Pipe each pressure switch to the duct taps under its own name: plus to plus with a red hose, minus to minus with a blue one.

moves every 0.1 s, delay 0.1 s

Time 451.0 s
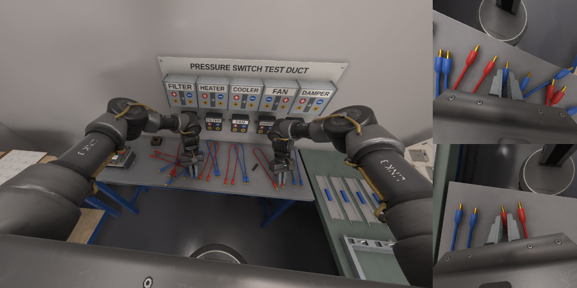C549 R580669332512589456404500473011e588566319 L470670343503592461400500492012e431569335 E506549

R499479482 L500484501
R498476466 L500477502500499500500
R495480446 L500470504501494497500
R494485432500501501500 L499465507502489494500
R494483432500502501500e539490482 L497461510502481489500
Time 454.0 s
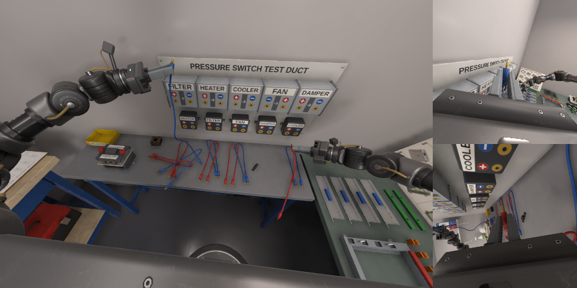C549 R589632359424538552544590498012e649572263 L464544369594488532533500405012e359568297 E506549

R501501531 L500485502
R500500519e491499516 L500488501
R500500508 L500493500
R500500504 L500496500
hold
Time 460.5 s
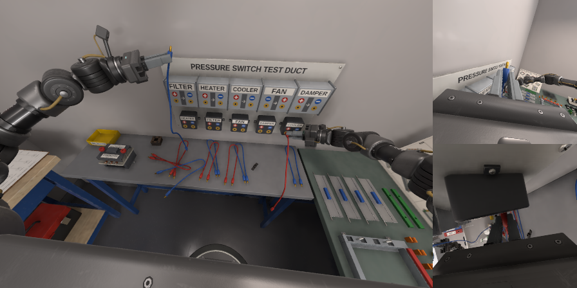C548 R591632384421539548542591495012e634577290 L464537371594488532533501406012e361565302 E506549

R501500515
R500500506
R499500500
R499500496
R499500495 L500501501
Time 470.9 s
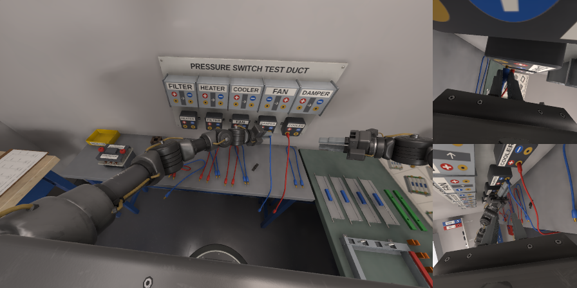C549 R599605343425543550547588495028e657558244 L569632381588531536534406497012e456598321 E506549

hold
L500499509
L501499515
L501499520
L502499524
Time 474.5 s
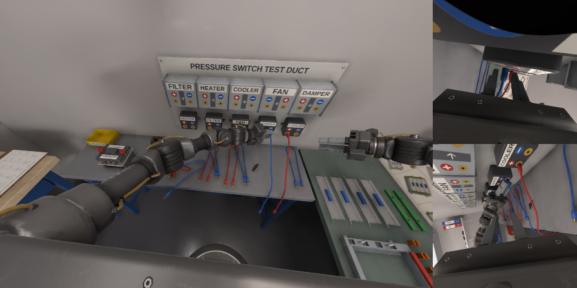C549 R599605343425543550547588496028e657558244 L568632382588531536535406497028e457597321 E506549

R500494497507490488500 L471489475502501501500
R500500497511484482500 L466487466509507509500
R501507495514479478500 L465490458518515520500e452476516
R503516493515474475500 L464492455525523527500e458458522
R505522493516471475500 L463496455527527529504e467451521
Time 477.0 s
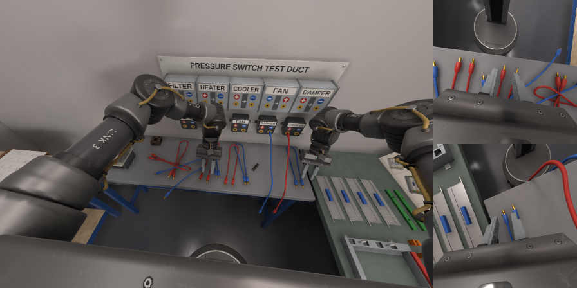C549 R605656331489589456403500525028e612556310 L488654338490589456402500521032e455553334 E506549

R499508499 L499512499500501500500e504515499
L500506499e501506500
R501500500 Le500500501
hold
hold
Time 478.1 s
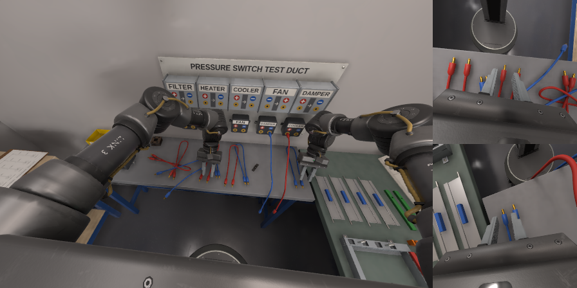C549 R605660332490589456402500522028e609560311 L488660338490589456403500523032e457561333 E506549

R501520500500497500500 L499520501502499500500
R500515500 L500515501
R500511500 L500511500
R499509499 L500506500e500510499
R498509499 Le498509499
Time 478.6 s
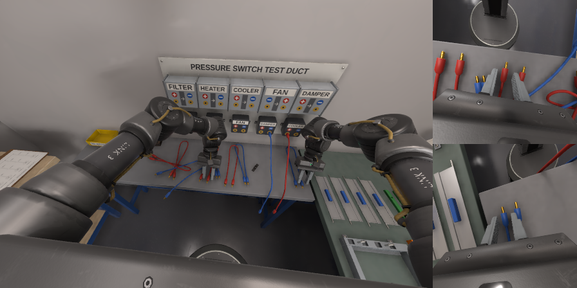C549 R606668332491590456402499518027e606567312 L488669339490590459402499521032e459567332 E506549

hold
hold
hold
R500499500500500499472 L500499499500500500468
R500500500
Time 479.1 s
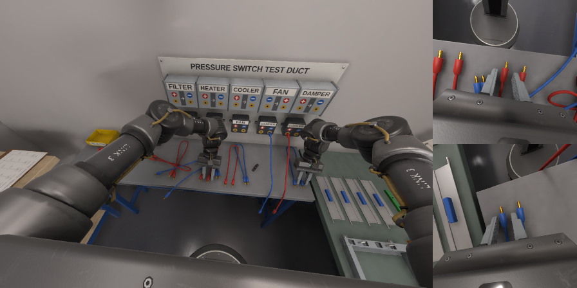C549 R605670332491589456402499518028e605568312 L488670339490590459402499521032e458569331 E506549

R500500500500500500500
R500500500
hold
hold
hold
hold
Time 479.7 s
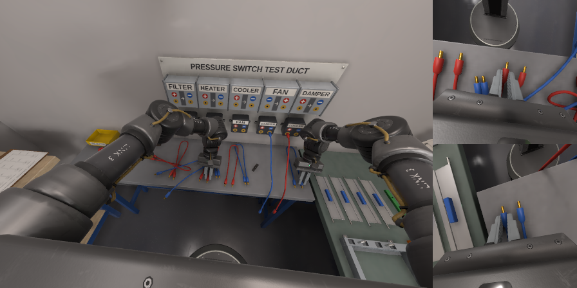C549 R605670332492590456402500518012e605568312 L488670339490590458402499521012e458569332 E506549

R500494499 L500496500500501499500
R499487495 L501491501
R498479483 L501482502
R496476467 L500473503500498499500
R492479447500500500500 L500465506502490496500
R486485434 L501461509504481491500
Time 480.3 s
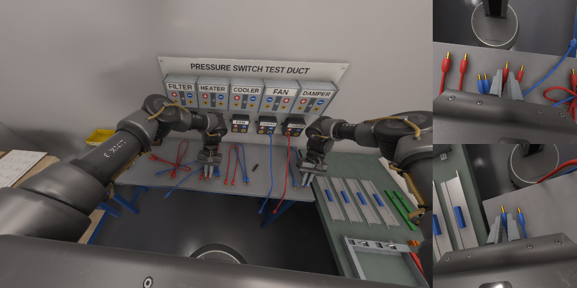C549 R605663325492590456402500518012e615561307 L488663339491591459402501521012e456564333 E506549

R476488429e542491463 L501459511504473487500
R469487436500502500500e530494472 L500459513503468484500
R468478463502515498500 L500461514501466482500
R473470493504530496500 L500462514499465480500
R480468516505541496500 L502463513497466480500
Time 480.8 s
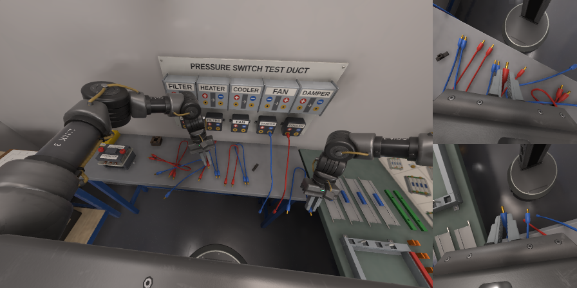C549 R593654296491591459403501525012e635555291 L489643346529591469405522477012e420557335 E506549

R487472525504547498500 L502463512495467479500
R492475529503550500500 L502463511492468477500e442518474
R494478529501551501500 L501462511490470476500e448520471
R495481528499550504500 L502461510489472475500
R496484528497550506500e515501475 L501459509487473474500
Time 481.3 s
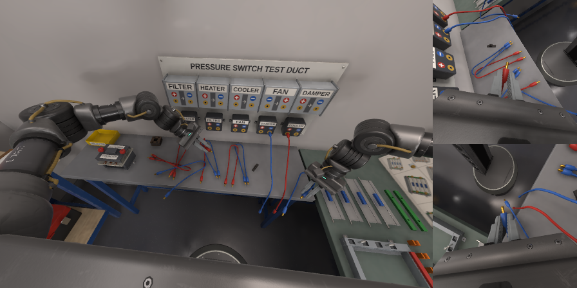C549 R586640308469593482452501587012e644551278 L490623352572569490447545428012e388566323 E506549

R498488527495550509500e513504474 L501456509486475473500
R500490526494550512500e514506473 L502452510485478472500
R502493525492549514500 L502449510485481472500
R503495525490548517500 L502445510486484473500
R504496526489546520500 L502442510487487475500
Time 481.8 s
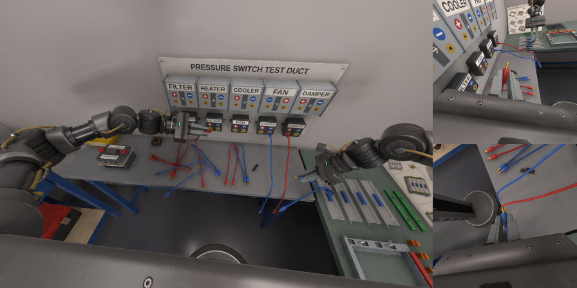C549 R585634321450586510535510593012e651554265 L490600357594530514503535406012e373578309 E506549

R507497528488544522500 L502439510488489476500
R509498531486542524500 L502438510489492479500
R512499533485540527500 L502438510491494482500e503497505
R516498539484538529500 L503438511493496485500e505490510
R519498545485535529500 L502441510495497488500
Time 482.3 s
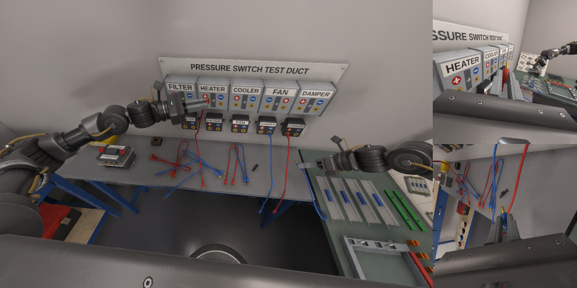C549 R589633336436568536577551539012e654561256 L490569362596497529529509405012e372581307 E506549

R520498551487528525500e492515518 L502448509497498493500
R520500553490520520500e488515527 L500456508
R516500550495511512500e486511532 L500465506500500499500
R510502541 L499475504500500499500
R505501529 L500482502
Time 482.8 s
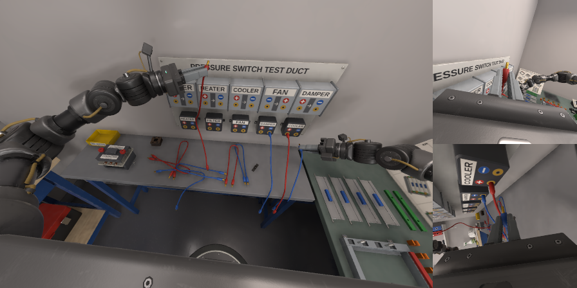C549 R599632361432551552557582495012e649568265 L491544366594488532532500405012e374572312 E506549

R502500518 L500486502
R501500508 L500493500
R501500503 L500496500
R500500501
hold
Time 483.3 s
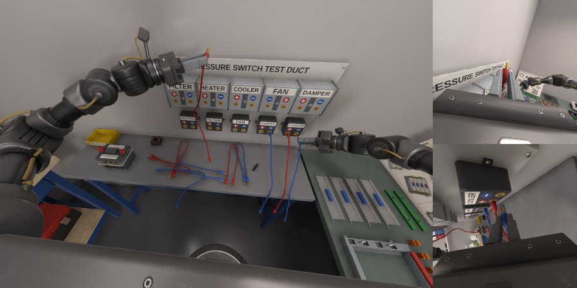C549 R601632370432551553557582495012e646569272 L491538367594487532532500405012e375569314 E506549

hold
hold
hold
hold
hold
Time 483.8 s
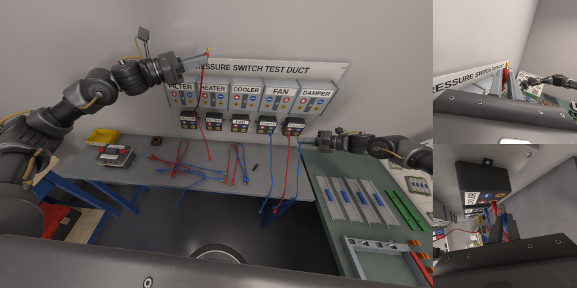C549 R601632370432551553557582495012e646569272 L491538367594487532532500405012e376569314 E506549

hold
hold
hold
hold
hold
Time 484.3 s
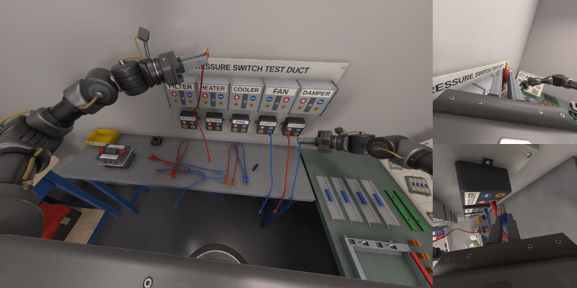C549 R601632370432551553557582495012e646569272 L491538367594487532532500405012e376569314 E506549

hold
hold
hold
hold
hold
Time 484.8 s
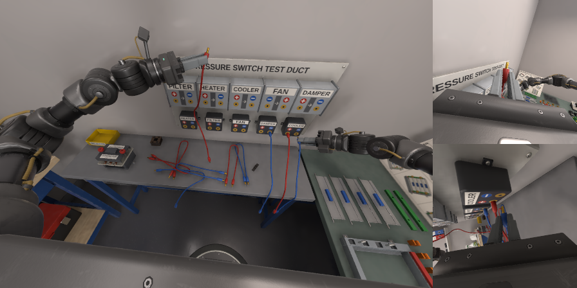C549 R601632370432551553557582495012e646569272 L491538367594487532532500405012e376569314 E506549

hold
hold
hold
hold
hold
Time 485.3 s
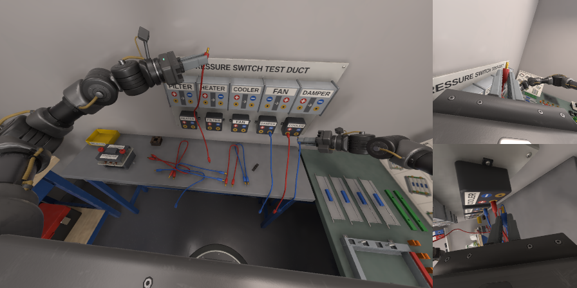C549 R601632370432551553557582495012e646569272 L491538367594487532532500405012e376569314 E506549

hold
hold
hold
hold
hold
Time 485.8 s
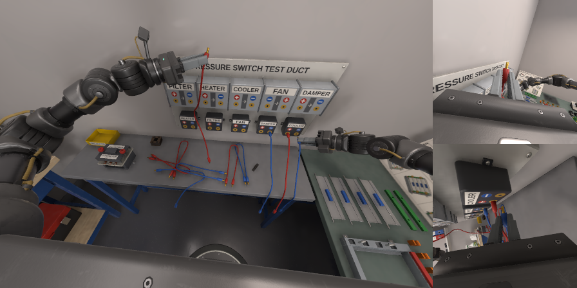C549 R601632370432551553557582495012e646569272 L491538367594487532532500405012e376569314 E506549

hold
hold
hold
hold
R501500505498498500500
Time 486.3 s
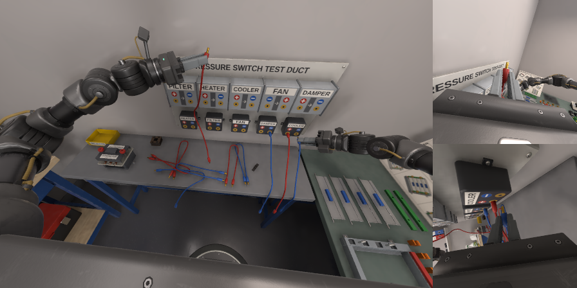C549 R601632370432551553557582495012e646569272 L491538367594487532532500405012e376569314 E506549

R502500510497496500500
R502500513497497500500
R501500511
R500500508
R501499505
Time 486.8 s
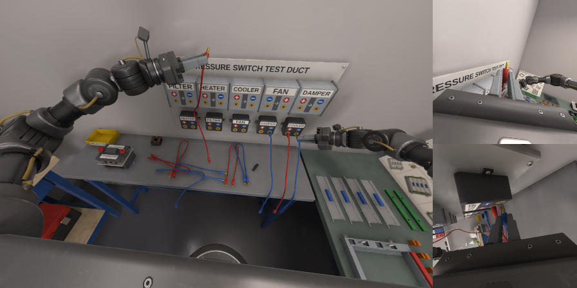C549 R601632374430552548557582494012e642569279 L491538367594487532532500405012e376569314 E506549

R501499505
R501499507
R500500509
R502500509
R502500507
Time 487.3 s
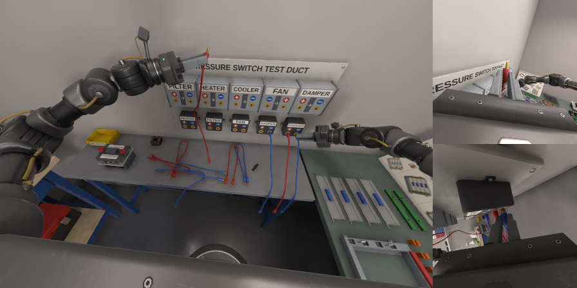C549 R601632377430552548557582494012e640569282 L491538367594487532532500405012e376569314 E506549

hold
hold
hold
hold
hold
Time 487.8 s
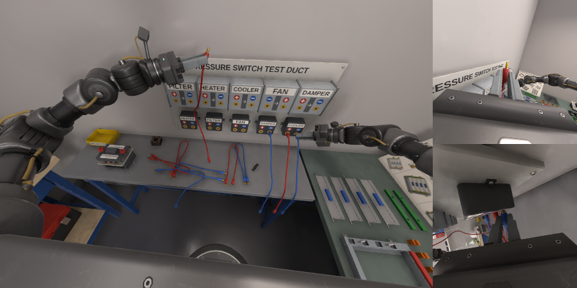C549 R601632378429553548557582494012e639569284 L491538367594487532532500405012e376569315 E506549

hold
R501500505501501500500
R502500509
R502500514
R503500520 L500501502
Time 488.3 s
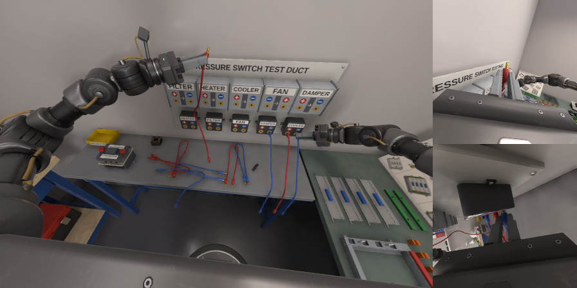C549 R601632379429552547557582495012e638569285 L491538368594487532532500405012e376569315 E506549

R503500524
R503500524
R503500525 L500503506
R503500525
R503500524
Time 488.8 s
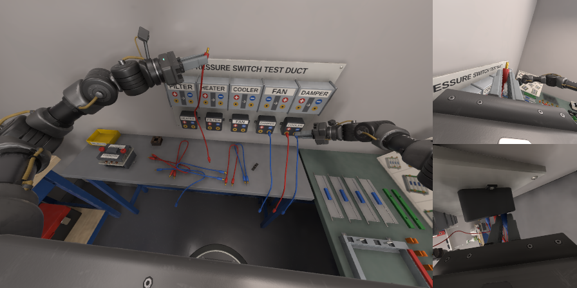C549 R602632383428553544557582494012e634570292 L491537368594487532532501405012e376569317 E506549

R502500515 L501504510
R501500507
R500500501
R499500496
R499500496 L501501501
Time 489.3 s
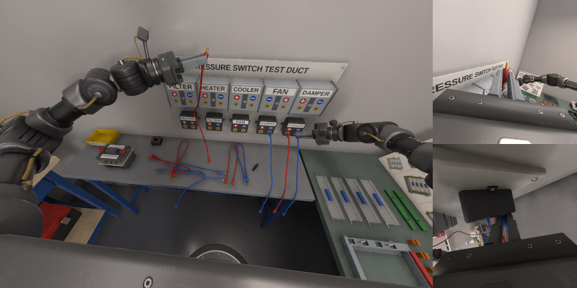C549 R602632380429553547557582494012e637569286 L491538367594487532532500405012e375569314 E506549

hold
R499500496
R500500496 L500499499
hold
R500499498 B500500500
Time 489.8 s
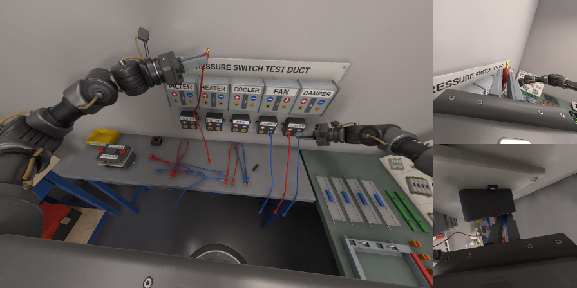C549 R602632379430552549557582495012e638570283 L491538367594487532532500405012e376569314 E506549

R500499498
hold
hold
R500499499
hold
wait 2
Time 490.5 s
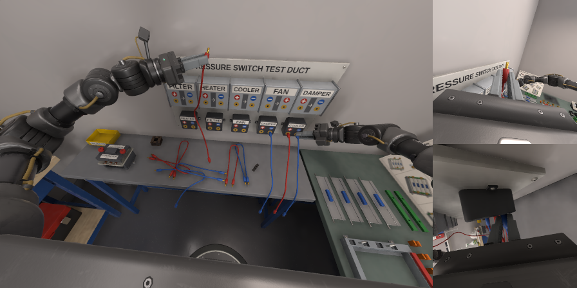C549 R602632380430552548557582494012e638570284 L492538367594487532532500405012e376569314 E506549

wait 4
R500499500500500500516
hold
hold
hold
R500500499 L501500499
R503498495 L504500492
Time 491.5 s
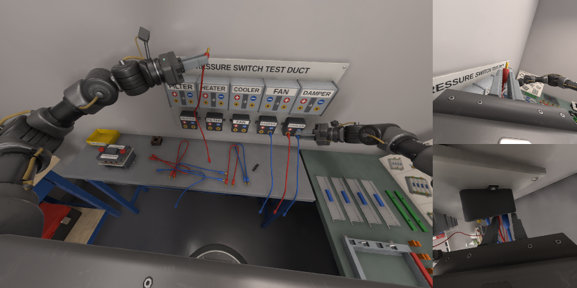C549 R602632380430552548557582494028e638570284 L492538367594487532532500405012e376569314 E506549

R507494489 L509500483
R513487479500500501500 L517499471499501500500
R516480470500500503500 L525499461498501500500
R517473458501501505500 L536500449495503500500
R513467449501501506500 L546501441492504499500
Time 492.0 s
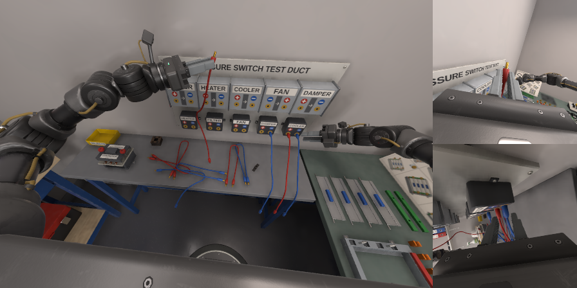C549 R606627372429551549556583494028e644567276 L498538357594488532532499405012e378570315 E506549

R508464446501500506500 L555503440488507499500e542497527
R503464449501500506500 L560506443484508499500e553494531
R500470458500500505500 L561512448480510499500e562495528
R498475468 L561519449475511500500
R498482478 L556530453469511501500
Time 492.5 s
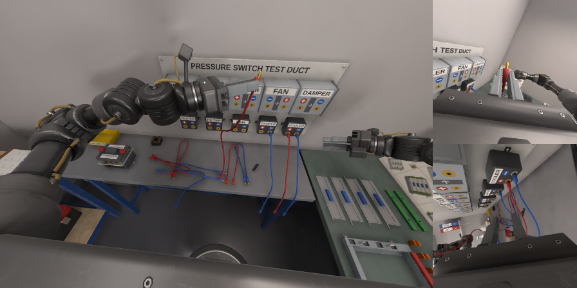C549 R610611348426544551548588495028e656560249 L525541329597492523521476405012e399569328 E506549

R498489486500499501500 L548541458463510503500
R498494493 L536552468458506505500
L524560477457502506500
L514570486460495507500e518537491
L508576493466488507500e514547485
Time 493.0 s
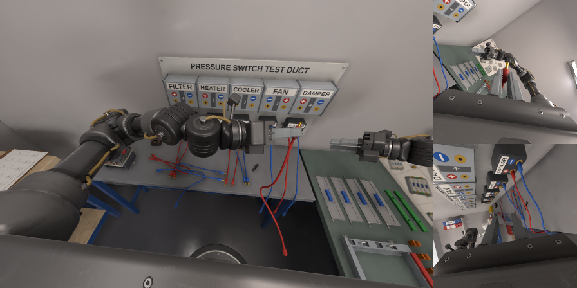C549 R609605341425543550547588495028e657558241 L547563310599508510513423437012e424578332 E506549

L505580501473483507500e511561474
L504580508480481506500e507574461
L503579519484482505500e499572453
L502575530487485503500e495557456
L503565546491489502500e493532473
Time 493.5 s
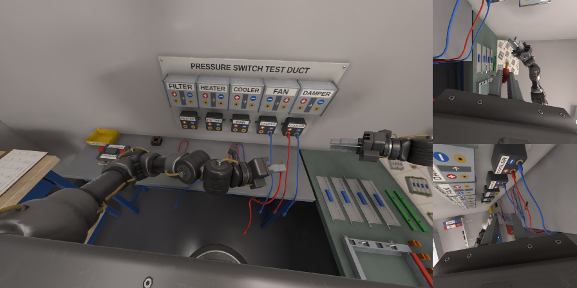C549 R609605341425543550547588495028e657558241 L551602311592526528532407484012e428609317 E506549

L505554561495493501500e496510491
L506538573498496500500e501492507
L507526577e507484515
L507516578e514479519
L507510575500500500500e520478519
